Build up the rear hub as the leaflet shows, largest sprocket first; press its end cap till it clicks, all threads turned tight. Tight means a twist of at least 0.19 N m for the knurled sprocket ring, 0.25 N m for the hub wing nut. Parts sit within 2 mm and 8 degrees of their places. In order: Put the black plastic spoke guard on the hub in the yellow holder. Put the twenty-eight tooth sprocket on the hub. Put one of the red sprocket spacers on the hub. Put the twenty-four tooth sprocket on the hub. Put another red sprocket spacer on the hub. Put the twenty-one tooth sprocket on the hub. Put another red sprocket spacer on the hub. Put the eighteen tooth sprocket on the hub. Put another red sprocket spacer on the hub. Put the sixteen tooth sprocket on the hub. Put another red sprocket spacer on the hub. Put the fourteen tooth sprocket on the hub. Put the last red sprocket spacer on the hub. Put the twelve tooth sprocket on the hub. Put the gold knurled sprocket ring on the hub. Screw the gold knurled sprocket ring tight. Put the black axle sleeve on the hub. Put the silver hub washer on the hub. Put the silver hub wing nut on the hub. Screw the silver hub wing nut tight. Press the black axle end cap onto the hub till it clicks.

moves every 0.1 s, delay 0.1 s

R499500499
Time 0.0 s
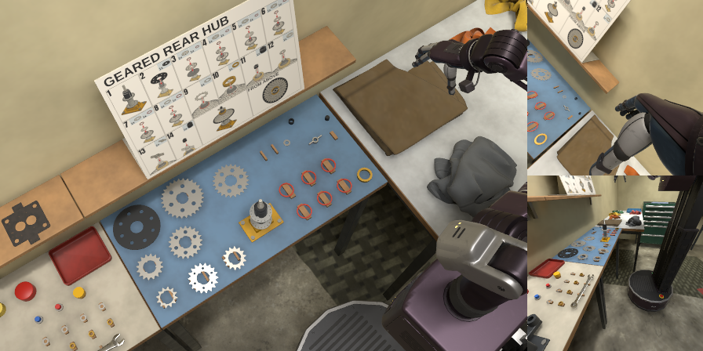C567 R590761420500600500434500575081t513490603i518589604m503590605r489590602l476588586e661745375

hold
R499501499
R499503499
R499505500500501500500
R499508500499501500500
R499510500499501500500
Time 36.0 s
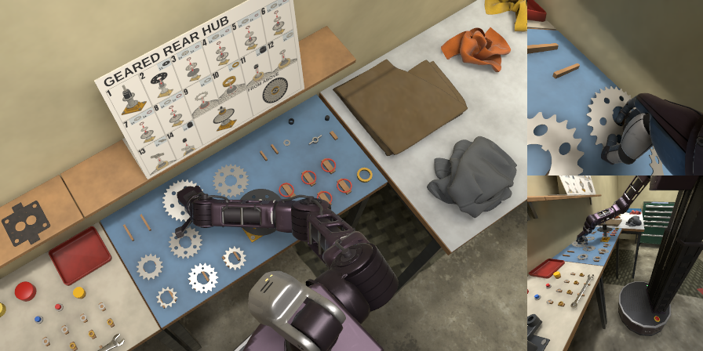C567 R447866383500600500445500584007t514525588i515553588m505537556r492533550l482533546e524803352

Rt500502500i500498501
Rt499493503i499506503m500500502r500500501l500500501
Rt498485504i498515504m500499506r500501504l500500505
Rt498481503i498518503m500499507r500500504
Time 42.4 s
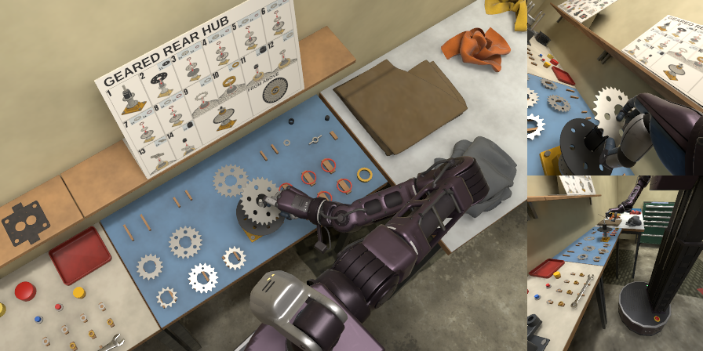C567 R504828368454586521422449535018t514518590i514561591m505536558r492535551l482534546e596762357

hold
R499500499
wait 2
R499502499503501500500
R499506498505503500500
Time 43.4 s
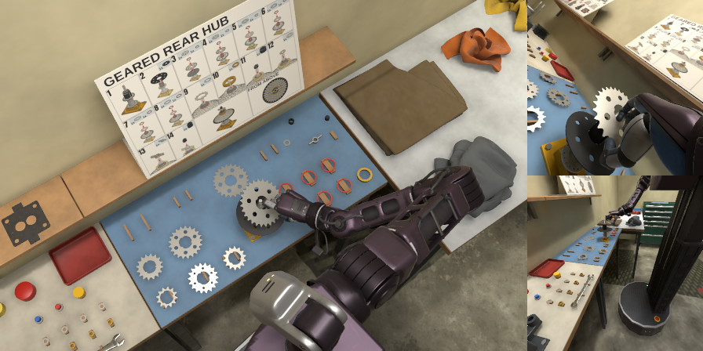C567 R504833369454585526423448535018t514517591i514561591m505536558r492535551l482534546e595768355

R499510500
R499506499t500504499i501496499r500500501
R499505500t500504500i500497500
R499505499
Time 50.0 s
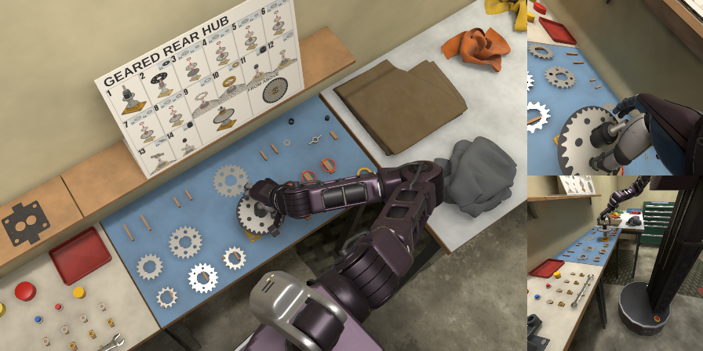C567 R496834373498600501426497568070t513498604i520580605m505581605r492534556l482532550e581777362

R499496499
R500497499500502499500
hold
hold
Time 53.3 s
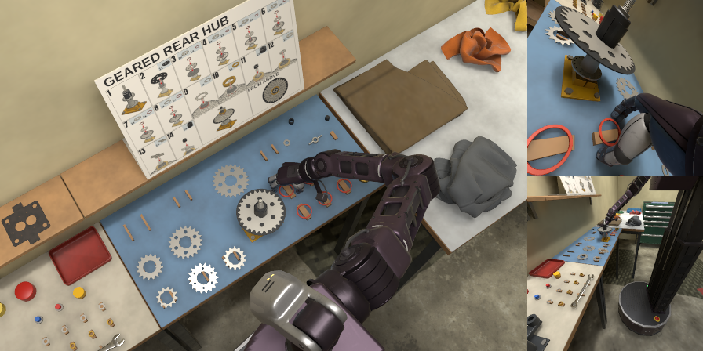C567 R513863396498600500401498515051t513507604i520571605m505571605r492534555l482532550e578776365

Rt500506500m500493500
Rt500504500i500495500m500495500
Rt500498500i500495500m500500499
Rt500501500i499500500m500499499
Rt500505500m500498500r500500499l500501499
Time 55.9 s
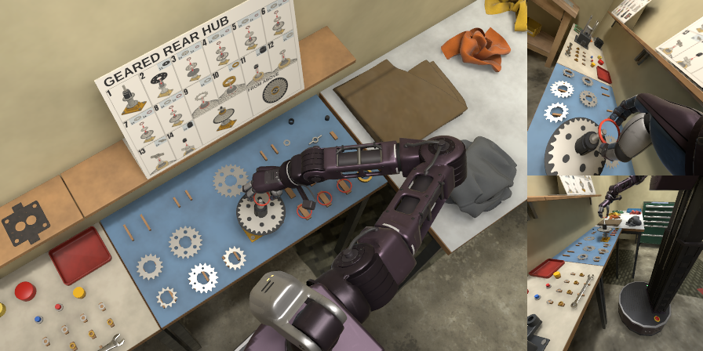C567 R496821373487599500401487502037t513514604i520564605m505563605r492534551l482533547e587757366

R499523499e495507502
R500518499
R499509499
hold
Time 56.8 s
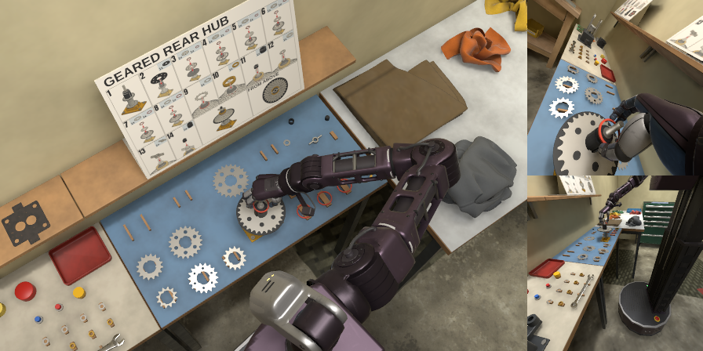C567 R496831373485599499401485501037t513514604i520564605m505563605r492534551l482533547e584762367

R500508499
R500506499
R500504499
R500503499
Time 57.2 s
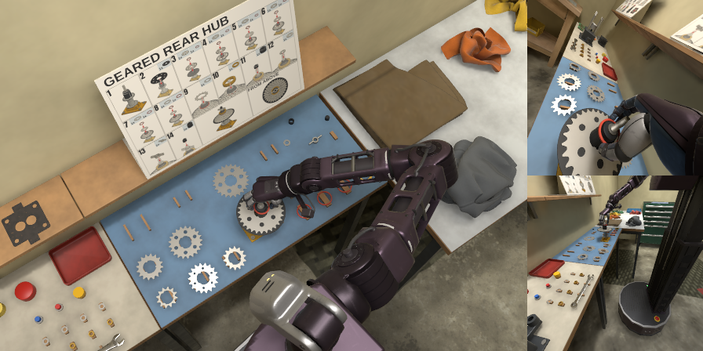C567 R496834373486599499401486501037t513514604i520564605m505563605r492534551l482533547e584763367

R499503499
hold
R498500499501500499500
R497500499501500498500
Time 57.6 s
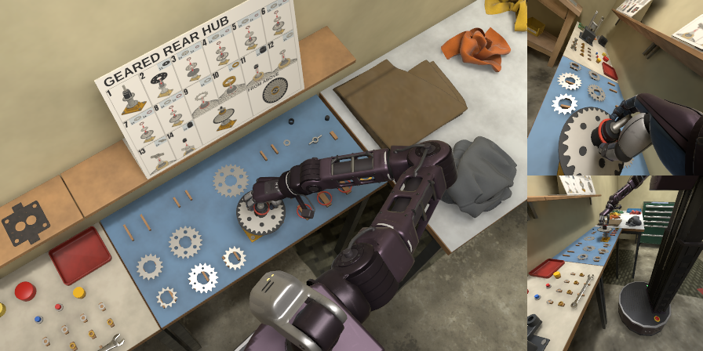C567 R496835373486599499401486501037t513514604i520564605m505563605r492534551l482533547e583764367

R497501499500500497500
R498502499500500496500
R498504499500500496500
R498504499500500496500
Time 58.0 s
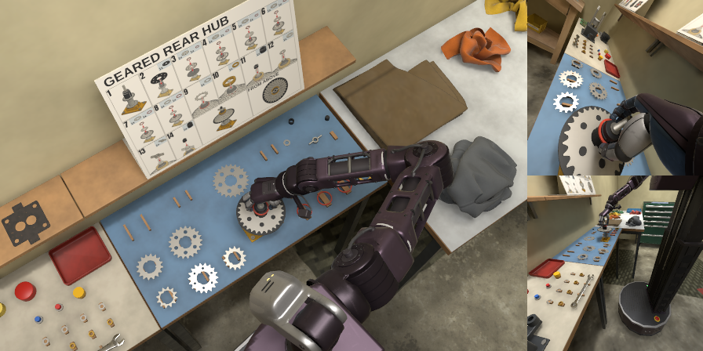C567 R496836373491600500400491501037t513514604i520564605m505563605r492534551l482533547e582765368

R499505499500500496500
R499505499500500496500
R499505499500500496500t500503500i500499500
Rt500501500m500499500
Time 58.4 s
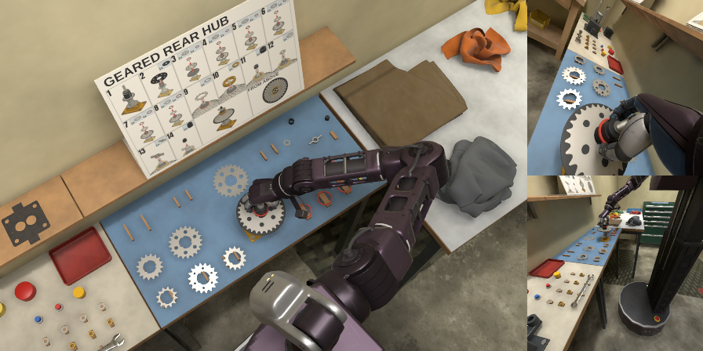C567 R496838373496600499400496501037t513514604i520564605m505563605r492534551l482533547e580767368

Rt500499500i500501500m500501500
Rt500497500i500503500m500504500
Rt500495500i500506500m500505500
Rm500506500r500500502l500500501
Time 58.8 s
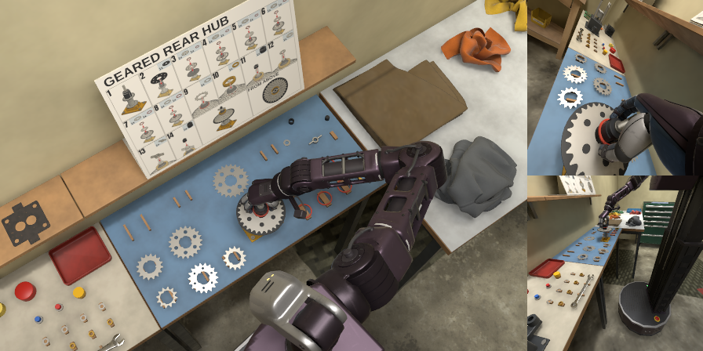C567 R496838373498600499400498501042t513511604i520566605m505565605r492534551l482533547e579767368

hold
Rt500499500l500500501
Rr500500502l500500501
Rl501500501
Rl501500501
Rr500500501l500500501
Rl500500501
R499498499l500500501
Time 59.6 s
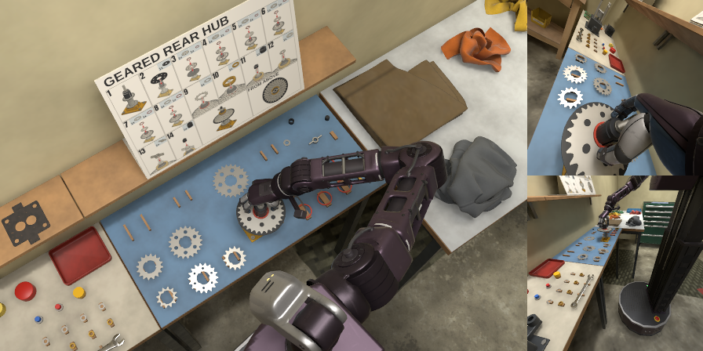C567 R496838373498600499400498501050t513508604i520570605m505570605r492534555l482533549e580767368

R499487499
R500475499
R500468499
R499467499
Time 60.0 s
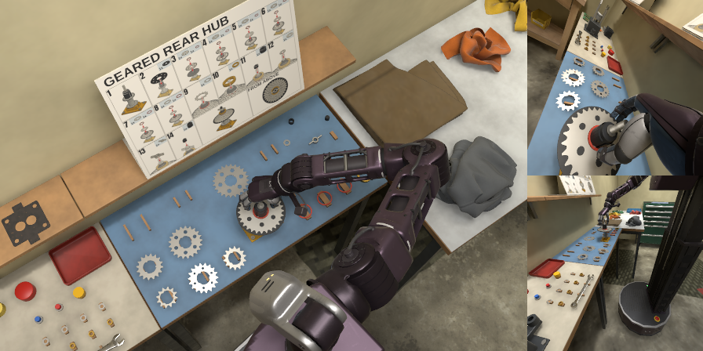C567 R496832373498600500400498501050t513508604i520570605m505570605r492534555l482533550e581765368

R499468498
R499470499
R499480499
hold
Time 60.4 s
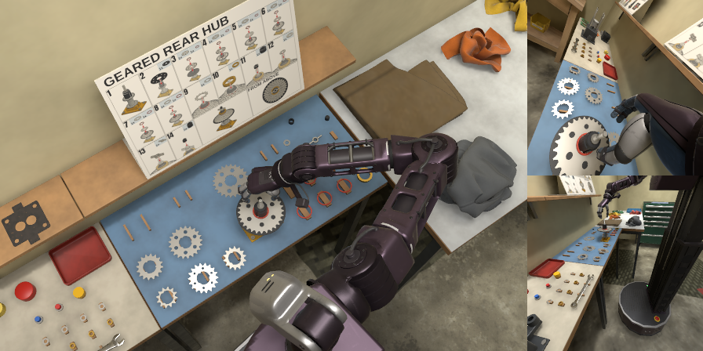C567 R496819373498600500400498501050t513508604i520570605m505570605r492534555l482533550e583759368

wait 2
Ri500501500
Rt500496501i499506501m499492498
Rt500489500i496512500m499475484
Rt500485499i495515499m499469468
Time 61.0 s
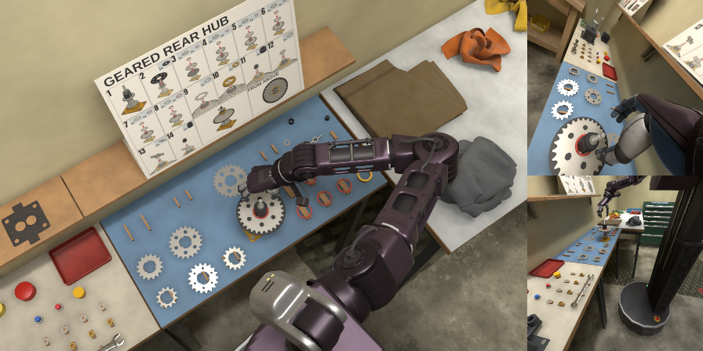C567 R496818373498600499400498501051t513507605i520572606m505568605r492534555l482533550e584758368

Rt500486498i494512497m500477465
hold
Rm501498488
Rm501500494
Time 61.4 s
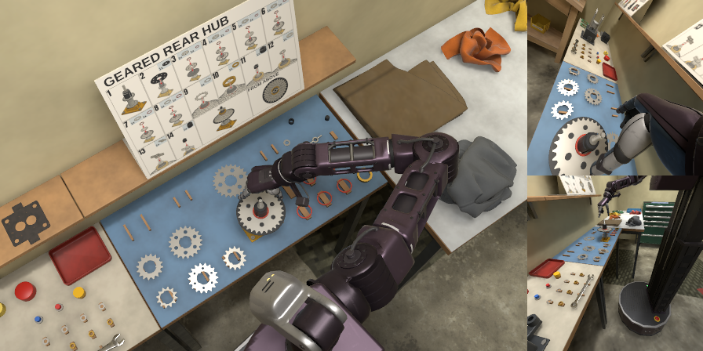C567 R496818373498600499400498501058t513491603i513586605m504537568r492534555l482533550e584758368

hold
Rt500504501i500498500
R498504503500499499500t501510499i500491495
R495509509500498499500t500514494i500489491
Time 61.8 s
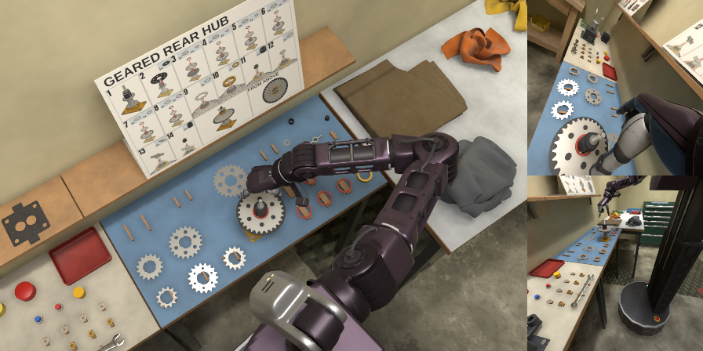C567 R496818373498600499400498501058t513490603i513584605m505537562r492534555l482533550e584758368

R491519518500497500500t500514488i500491488
R488529527501497500500t500511488i501492489
R486535532501496499500t500507495i500497498
R485535533501496499500t500507500i501493499m500500499r500500499l500500499
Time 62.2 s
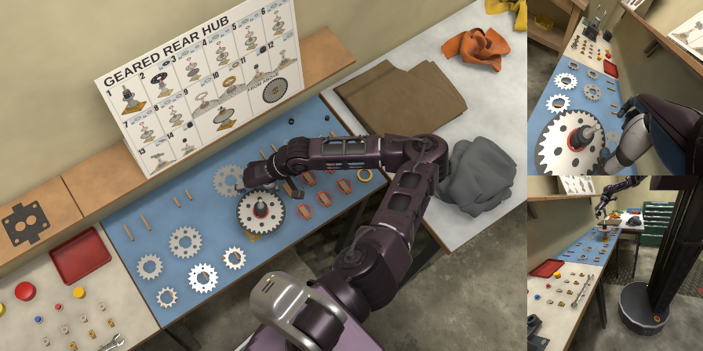C567 R493826380498600499400498497033t513508594i513570594m505537562r492534555l482533550e578763370

R485535532501497500500t500503498i500497498m499500500r500499500l501500500
R487536530501497500500i500499498
R488538529501497500500t500500498i500500499m500500501r500500501l500500501
R488538527501496499500
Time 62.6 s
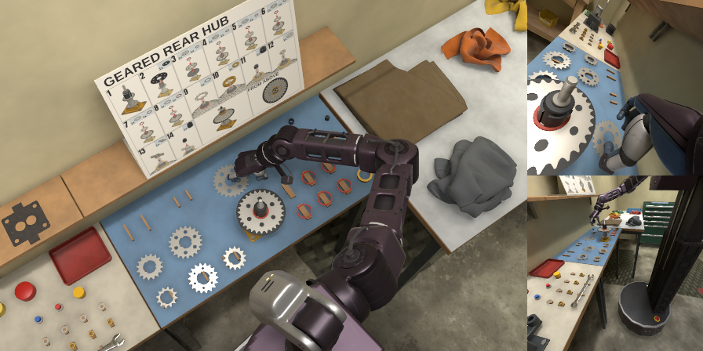C567 R487841394499600499400499491025t513513591i513565592m505537562r492534555l482533549e566774372

R490534522501496499500
R493529516501496499500
R496521510
R497515505
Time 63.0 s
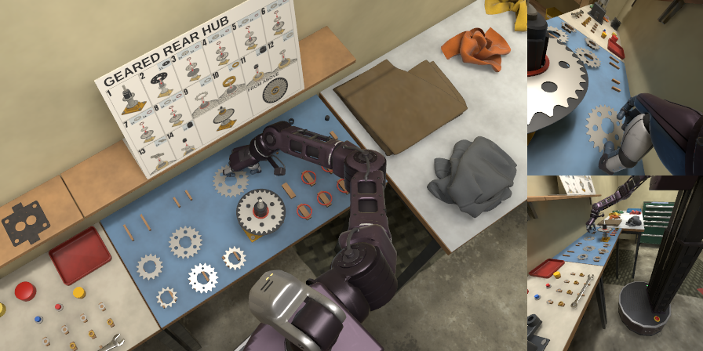C567 R483856404500600499401500486025t513513591i513565592m505537563r492534556l482533550e551783371

R499508501501500500500
R500503499
hold
hold
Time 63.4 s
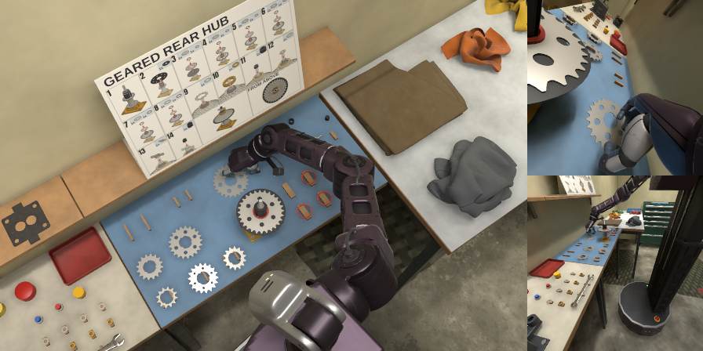C567 R483860405500600500401500485025t513513591i513565592m505537563r492534556l482533550e547786370

R500506499
R500512499
R500515499
R499514499
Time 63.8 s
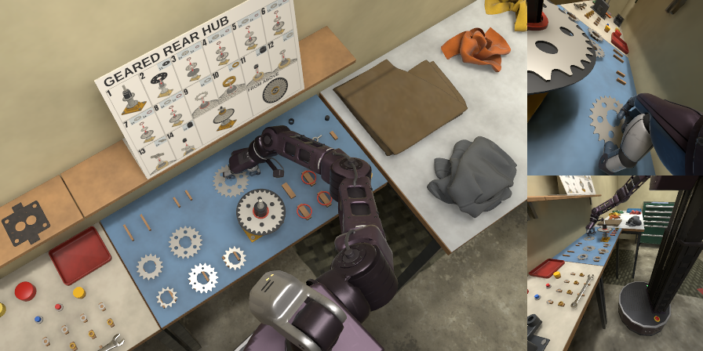C567 R483863405500600500401500485025t513513591i513565592m505537563r492534556l482533550e545787369

R500511499
R500507499
R500503499
hold
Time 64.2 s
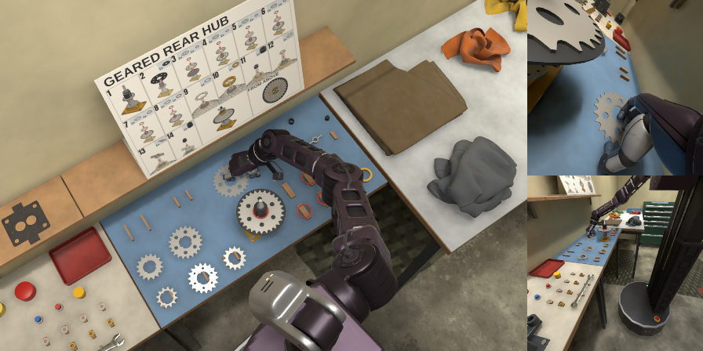C567 R482867406500600500401500485025t513513591i514565591m505537563r492534556l482533550e541790368

hold
Rt501505500i501494500
Rt501509500i500496500
Rt501507498i501493498m500500498r500500498l501500498
Rt501511497i502489496m500500497
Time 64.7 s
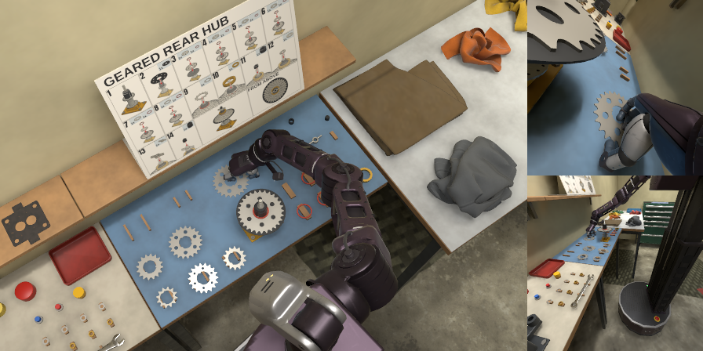C567 R482868406500600500401500485019t514517591i514561591m505537563r492534556l482533550e541790368

Rt501510497i502488496r500500497
Rt501511497m500500497l500500498
Rt501512496i502487496r500500498
Rt501513495i502487495m500500497r500500498l500500498
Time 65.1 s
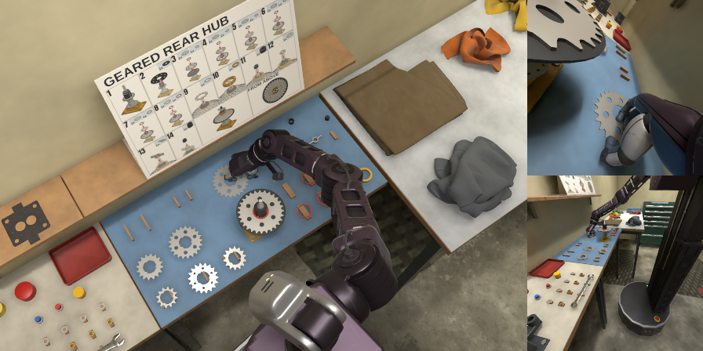C567 R482868406500600500401500485016t514520590i514559591m505537559r492534553l482533548e541790368

Rr500500498l501500498
hold
R500497498m500500498r500500498l500500498
R500494498500501500500
R500492500500508501500
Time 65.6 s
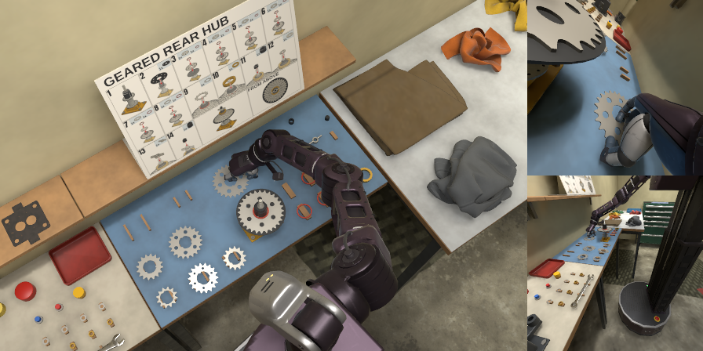C567 R483867405500600500401500485016t515520591i514559591m505537556r492534550l483533545e541790368

R500490500499514503500i502486494m500500498r500501498l500501499e521492503
R501485499499515504500
R501478499498513506500
R502469497498509507500t500513495m500501499r499501499l500501499
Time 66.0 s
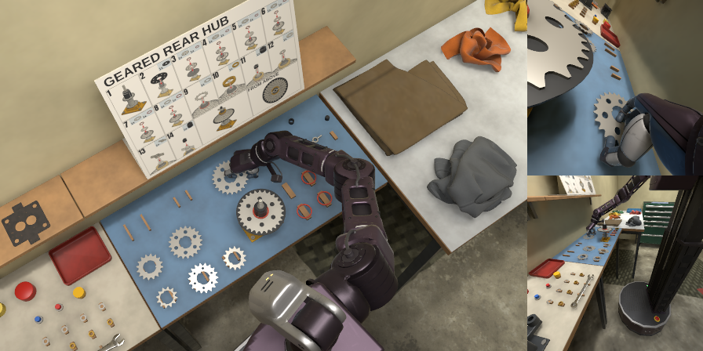C567 R483863406497600499400497501015t515520591i514559592m505537554r492534548l482534544e549787369

R503460496498504508500
R505453493498500508500
R507449490498496508500
R510448487498493508500
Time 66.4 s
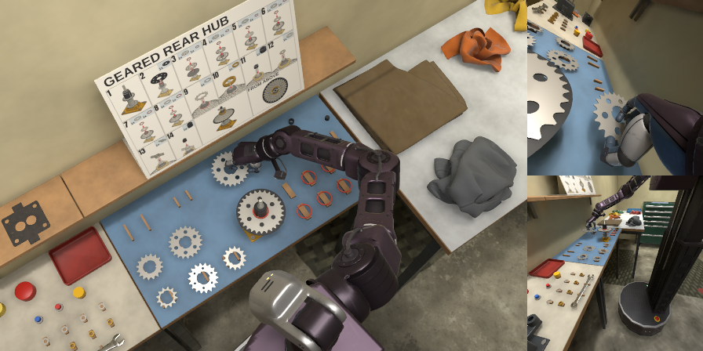C567 R484848404486599497401487509016t514520591i514559592m505538553r491535547l482535543e561780371

R512450483498491508500
R515452479499489508500
R517455475499487509500e529476495
R520460471499485509500
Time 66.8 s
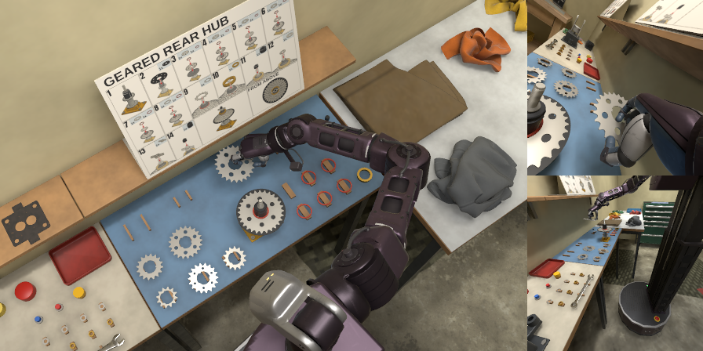C567 R488827398476597494403476498016t514520591i514559592m505538553r491535547l482535543e574771370

R522466469499484509500
R522479470499484509500
R520493473498484509500
R516510478498484509500
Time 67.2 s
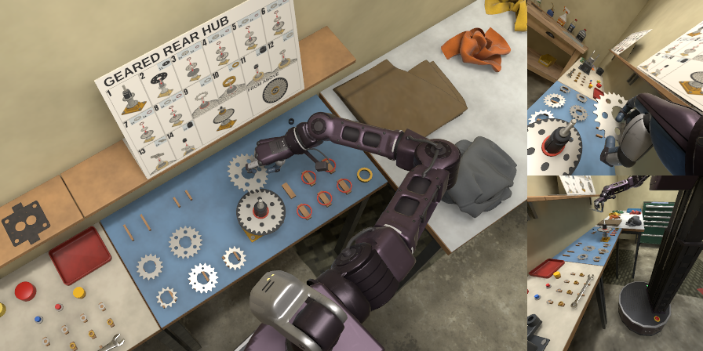C567 R497813385466593487409464478016t514520591i514559592m505538553r491535547l482535543e586761366

R512522484499484509500
R507528490499485508500
R504528494499487507500
R501524497500493504500
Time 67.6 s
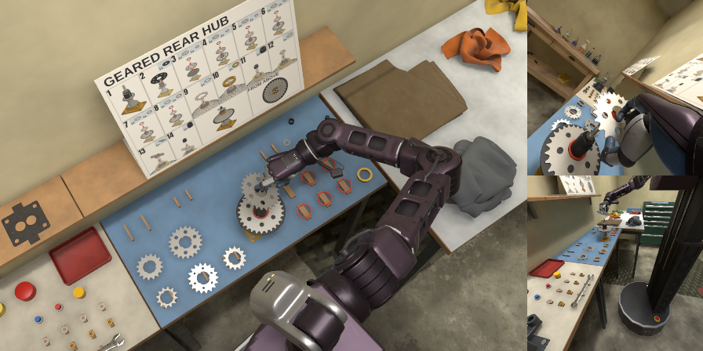C567 R502820378459588477422453459016t514520591i514559592m505538553r491535547l482535543e586767364

R500518498
R500510498
hold
hold
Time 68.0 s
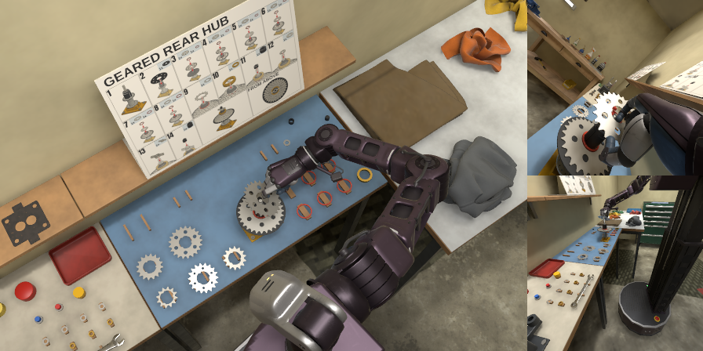C567 R503828377457587474426450455016t514520591i514559592m505538553r491535547l482535543e582773364

hold
R499503499496497499500
R498507499493496498500
R498510500494497498500
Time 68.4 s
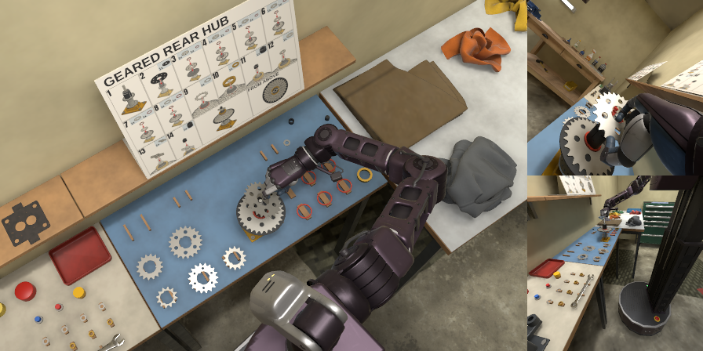C567 R503829377459586470427449455016t514520591i514559592m505538553r491535547l482535543e581774364

R499512500e492506502
R500512499
R501512499
R501510499
